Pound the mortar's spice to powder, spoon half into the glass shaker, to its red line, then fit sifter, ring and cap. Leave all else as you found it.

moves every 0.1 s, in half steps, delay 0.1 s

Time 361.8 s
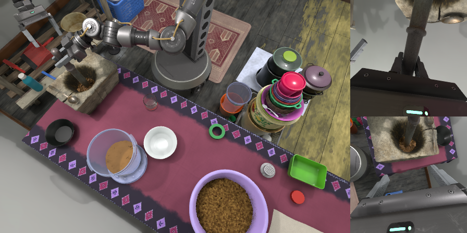C569 R355667404527585455449473418110e404627478 L375652368419535454549500413029e497641384

L521640509e525552516
L538716502e542580524
L541572506e527530501
L517332510e487450476
L507302512e472438479
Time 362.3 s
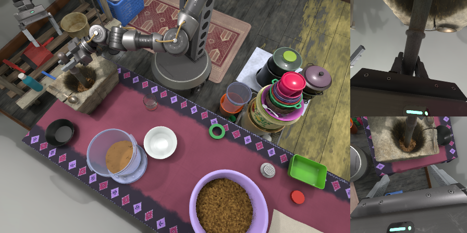C569 R355667405527585455449473418110e404627478 L378665368418535454549501413029e502646385

L501376512e473462493
hold
L503488497
hold
hold
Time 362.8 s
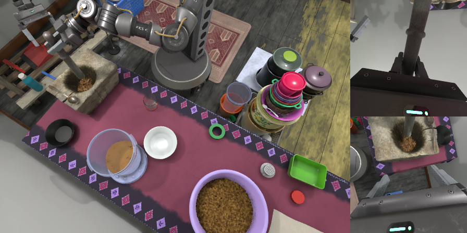C569 R355667405527585455449473418110e404627478 L379641369419535454550500413029e499638381

Le492510510
Le489534528
Le485554545
Le482562557
Le479558560
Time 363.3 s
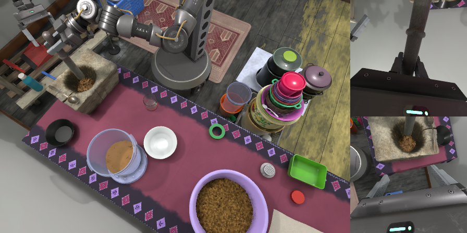C569 R355667405527585455449473418110e404627478 L379640369419535454549499413029e498644386

L505492509e476554564
Le473548567
Le469542570
Le472528557
L504492507
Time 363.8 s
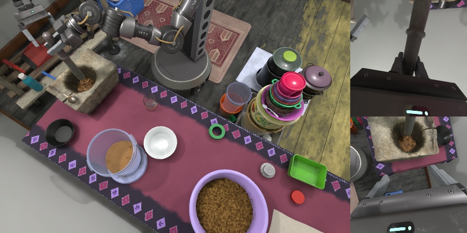C569 R355667405527585455449473418110e404627478 L379640369419535453549499413029e494657401

hold
hold
L467496554
L437520589
L457628565
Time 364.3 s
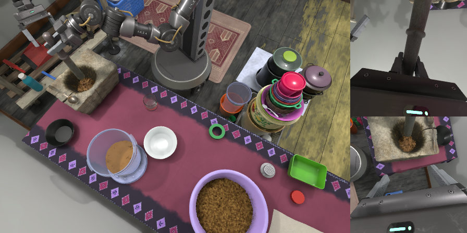C569 R355667405527585455449473418110e404627478 L377641371419535453550500413029e491659405

L512706497
L537574461
L523356471505500503492e473456470
L502302493
L502410501501500502492
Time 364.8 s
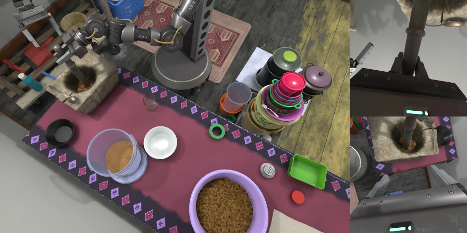C569 R355667404527585455449473418110e404627478 L374654373419534453550499413030e493661406

L509624494
L527724476
L543618497
R507500502 L544386540e500488485
L539310576e470466481
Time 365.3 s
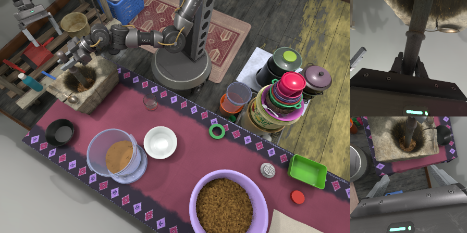C569 R355667405527585455449473418110e404627478 L377666370418533453550500413029e498666407

L535354578e476472486
L524504550e510506499
L499660488e541538514
L484686448e531532516
L481502460501500498500e480484495
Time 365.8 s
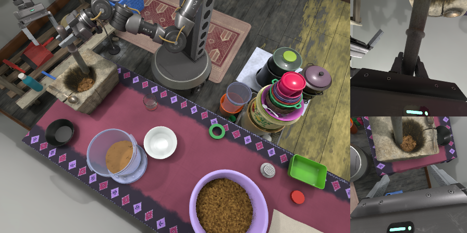C569 R355666406527585455449472418110e404627478 L382652381418533453550500413029e499665405

L488316493e432436477
L493314512e434442485
L495474505e479482499
L489660482
L496718464
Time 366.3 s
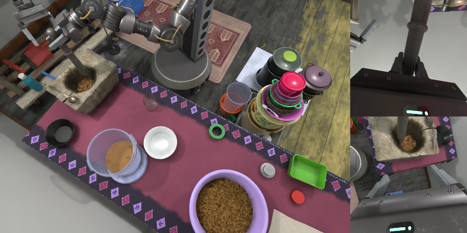C569 R355666406527585455449472418110e404627478 L378642376419535454549500413029e493660404

L533566475
L564372499
L579318508e502480470
L575372503
L544518503
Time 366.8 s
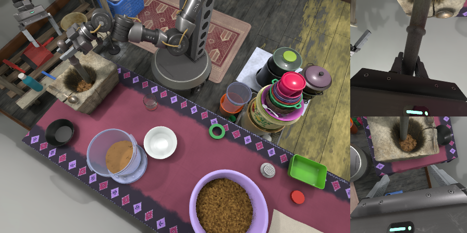C569 R355667405527585455449473418110e404627478 L386646371418535454549500413029e500664402

L487656499
L452686498
L459504503
L482320509
L497316511
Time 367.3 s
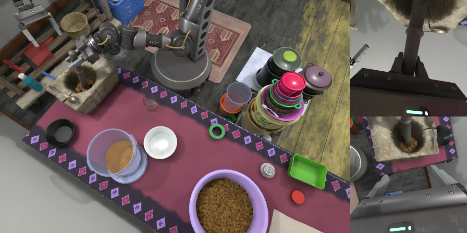C569 R355667405527585455449473418110e404627478 L384663371418535454549501413029e504668405

L496442516
L480636510
L469714494e525536524
L496568464e510500491
L529356438e479448454
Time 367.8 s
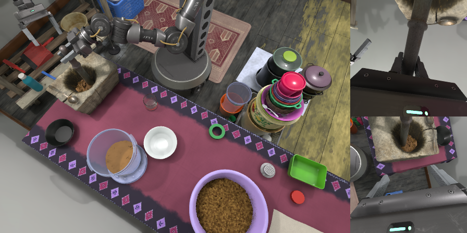C569 R355666406527585455449473418110e404627478 L379663372418533453550500413029e500666405

L548318423e480446449
L540406442
L512602497
L480694541
L480576551
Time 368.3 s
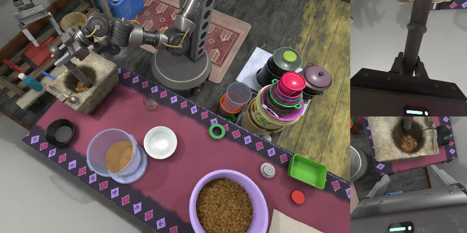C569 R355666406527585455449473418110e404627478 L385648359418534454549502413029e500661399

L495352528
L509312512
L509404516
L500614529
L481712530
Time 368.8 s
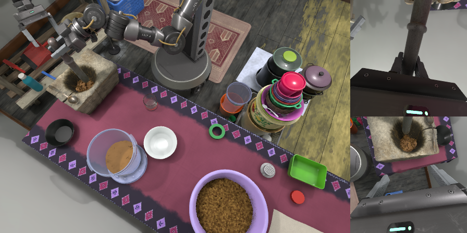C569 R355667405527585455449473418110e404627478 L382642367419535454550500413029e496660401

L467582494e488498509
L457356449e425416466
L457312431e414394457
L470408448e444430478
L502606499e510524516
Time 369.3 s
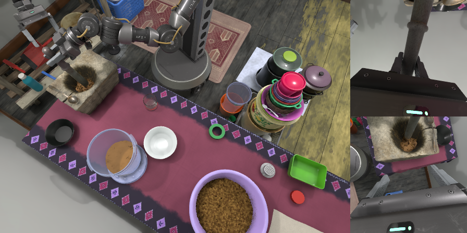C569 R355667405527585455449473418110e404627478 L373644361418535454549500413029e490654400

L527700540e551578542
L536572550e535548522
L529350523e483470482
L519316503e463448471
L516412506e482476488
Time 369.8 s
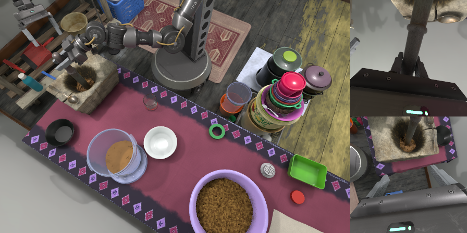C569 R355667405527585455449473418110e404627478 L376654365419535454549500413029e495660402

L521618523e538544519
L518716535e556572541
L484582531e494516524
L439350518e408422496
L415316515
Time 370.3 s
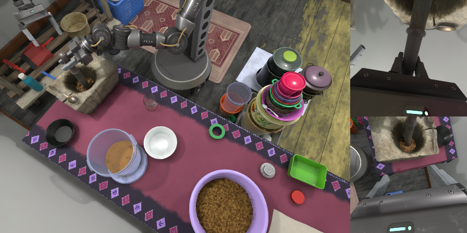C569 R355666405527585455449473418110e404627478 L378664369418534453550500413029e498665405

L431404514
L497610513
L554702500
L566576491e556546493
L535354493e492466469
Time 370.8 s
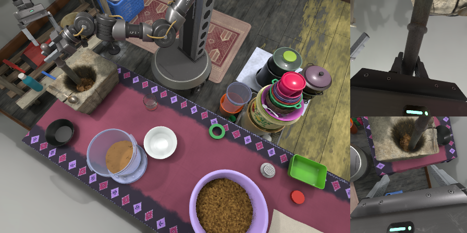C569 R355666406527585455449473418110e404627478 L368662371419535453550499413030e490660407

L511316495e463444471
L510408499
L528618503
L543716497
L541580499
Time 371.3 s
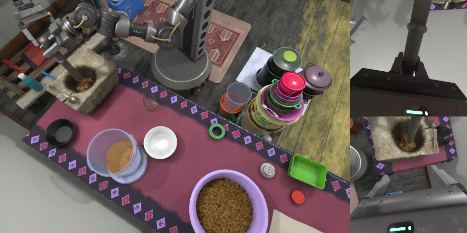C569 R355666406527585455449473418110e404627478 L373648369418534454549500413029e492658403

L519340509e471458477
L507304511e450438470
L501386512
L508478508
L506486500
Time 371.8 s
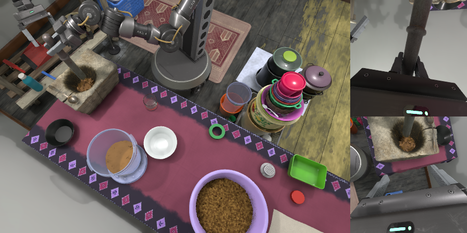C569 R355667406527585455449473418110e404627478 L378641370419536454550500413029e493658402

hold
L488490534
L460494591
L460566591
L490690525
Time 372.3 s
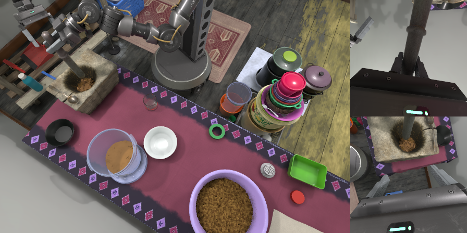C569 R355667405527585455449473418110e404627478 L375641375419535453550500413029e491657403

L523664463e549544505
L524458458e503484479
L506306484e455440471
L498334501e452448484
L506516498e501502502
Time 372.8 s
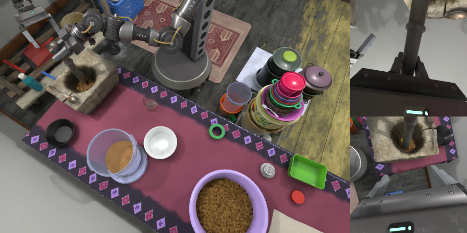C569 R355667404527585456449473418110e404627478 L374647373418534453550500413029e492657402

L513696478502500499492e543552522
L533694475e557558520
L548510508e532520496
L552346554e491482484
L546324564e481476484
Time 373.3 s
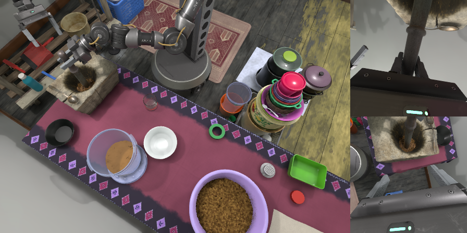C569 R355667405527585455449473418110e404627478 L378663371418535454549500413029e499663403

L546404562499500502500
L521568523
L486698471
L473642453
L477420477
